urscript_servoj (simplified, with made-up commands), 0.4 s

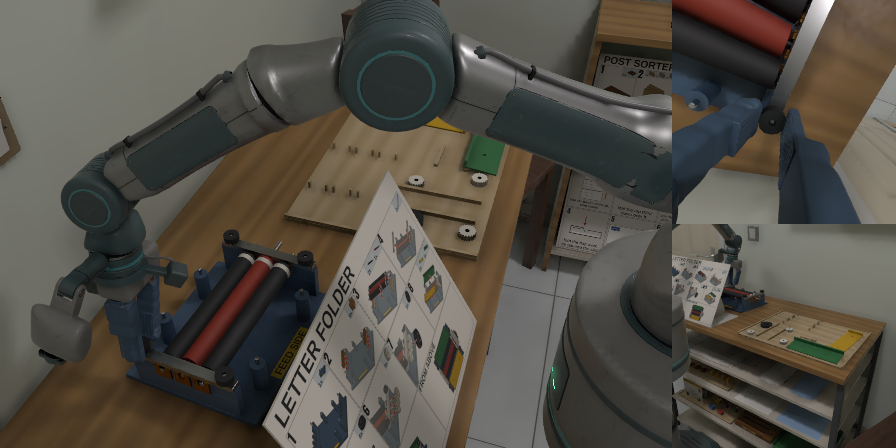R joints -16 61 62 10 55 6, 716 235 93, -1 15 -99, -8 99 15, 23. Torso joints 245. Base. Camera 229 678 816, 29 -70 -65, -93 -36 -3
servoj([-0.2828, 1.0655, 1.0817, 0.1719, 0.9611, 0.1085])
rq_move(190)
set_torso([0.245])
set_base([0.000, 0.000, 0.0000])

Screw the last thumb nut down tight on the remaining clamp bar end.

servoj([-0.3031, 1.0127, 1.1947, 0.0862, 0.7882, 1.0826])
rq_move(254)
set_base([0.000, 0.000, 0.0006])
